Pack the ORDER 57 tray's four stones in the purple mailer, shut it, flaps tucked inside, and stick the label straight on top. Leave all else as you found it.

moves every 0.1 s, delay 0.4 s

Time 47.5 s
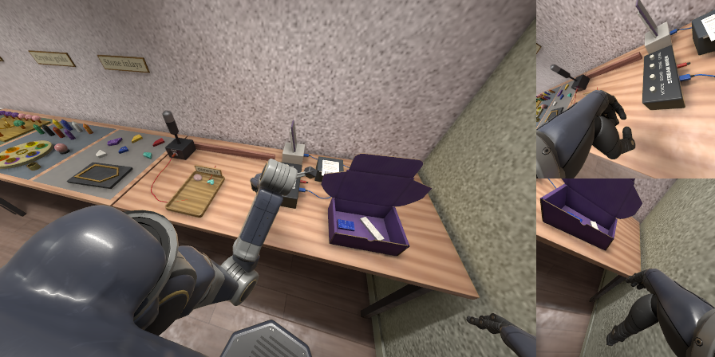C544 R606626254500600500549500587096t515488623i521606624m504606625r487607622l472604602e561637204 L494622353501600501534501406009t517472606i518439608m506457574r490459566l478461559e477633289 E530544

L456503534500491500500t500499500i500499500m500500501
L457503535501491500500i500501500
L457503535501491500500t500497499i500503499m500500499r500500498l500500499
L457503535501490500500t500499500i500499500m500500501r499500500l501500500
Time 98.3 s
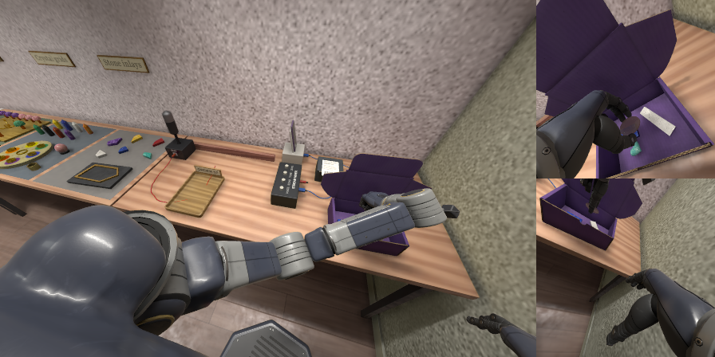C544 R606626254500600500549500587096t515488623i521606624m504606625r487607622l472604602e561637204 L587631337501600501490501401030t514477625i524432625m506434626r490459562l478460556e512610295 E530544

L498498500
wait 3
L499511503
L499524505
L499533504
L499535501501500500500
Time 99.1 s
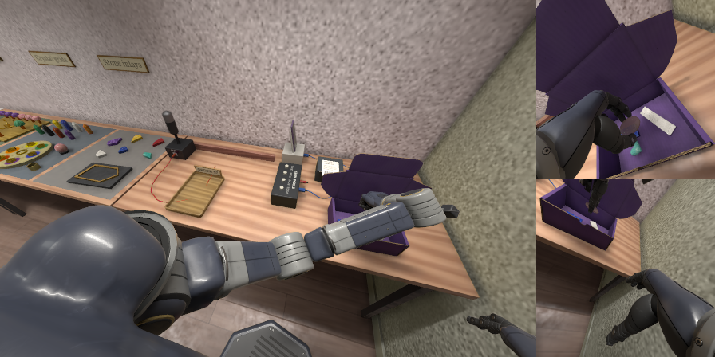C544 R606626254500600500549500587096t515488623i521606624m504606625r487607622l472604602e560637204 L587631337501600501489501401030t514477625i524432625m506434626r490459562l478460556e511610295 E530544

L499531500
L499525499
L499518499
L498514499t500496500i500501500m500502499
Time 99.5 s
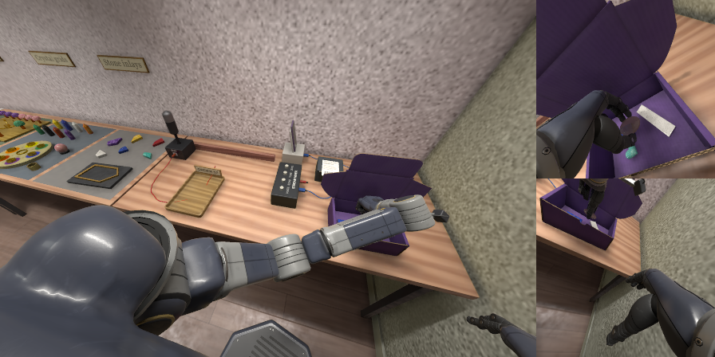C544 R606626254500600500549500587096t515488623i521606624m504606625r487607622l472604602e560637204 L587643339500600501490501401030t514477625i524432625m506434626r490459562l478460556e509613293 E530544

L498507500t500499500m500501500
L499501500t500501500i500499500m500499500
Lt500502500i500498500m500498500
Lt500503500i500496500m500496500
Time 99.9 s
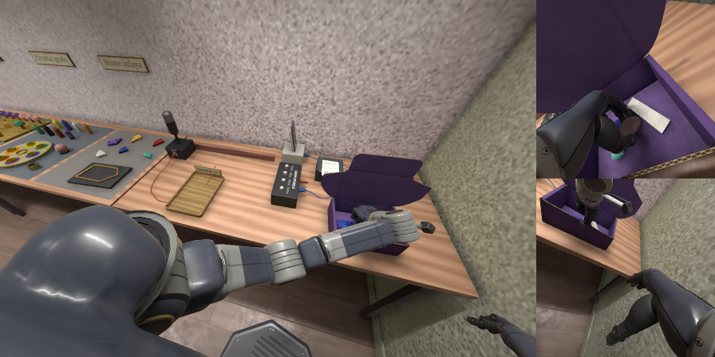C544 R606626254500600500549500587096t515488623i521606624m504606625r487607622l472604602e560637204 L587653339500600502489502401030t514477625i524432625m506434626r490459562l478460556e507616292 E530544

Lt500504500i500495500m500495500
Li500494500m500492500r500500502l500500501
Lt501502500l500500502
hold
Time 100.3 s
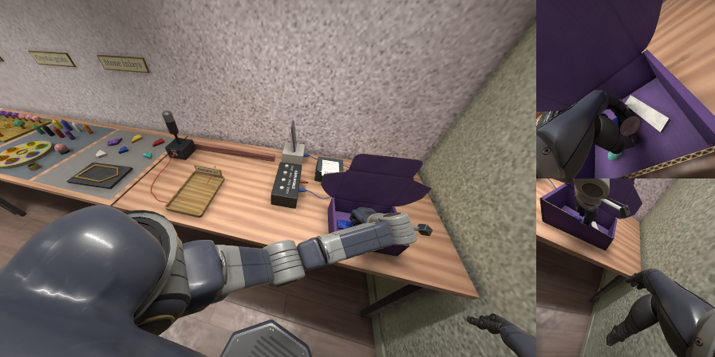C544 R606626254500600500549500587096t515488623i521606624m504606625r487607622l472604602e561637204 L587654339500600502489502401033t514479625i524431626m506432626r490459562l478460556e507616292 E530544

Lt501500500m500500499r500500502l500500502
hold
Lr500500502
Ll501501501
